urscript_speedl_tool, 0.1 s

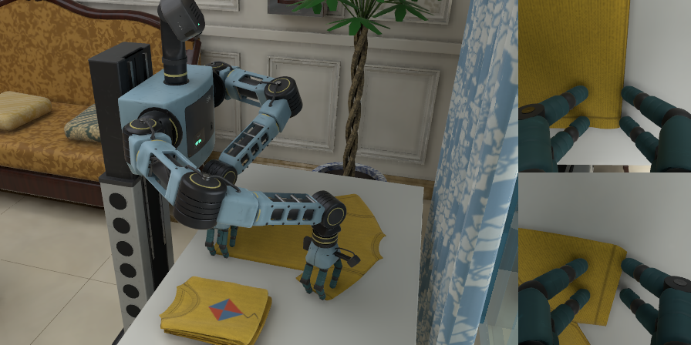R 153 847 991, 0 100 0, -60 0 -80, 32, tips 19 -24 131, 19 24 131, -19 24 131, -19 -24 131. L -97 847 1150, 0 100 0, -29 0 -96, 32, tips 19 24 131, 19 -24 131, -19 -24 131, -19 24 131. Base. Camera 1623, 0 47 88, 100 0 0

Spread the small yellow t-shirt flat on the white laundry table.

speedl(in_tool([0.000, -0.001, 0.005, 0.00, 0.00, 0.00]), a=5) # right
rq_move(180) # right
set_thumb([0.000, 0.000, 0.000]) # right
set_index([0.000, 0.000, 0.000]) # right
set_middle([0.000, 0.000, 0.000]) # right
set_ring([0.000, 0.000, 0.000]) # right
speedl(in_tool([0.000, -0.001, 0.006, 0.00, 0.00, 0.00]), a=5) # left
rq_move(182) # left
set_thumb([0.000, 0.000, 0.000]) # left
set_index([0.000, 0.000, 0.000]) # left
set_middle([0.000, 0.000, 0.000]) # left
set_ring([0.000, 0.000, 0.000]) # left
set_base([0.000, 0.000, 0.00])
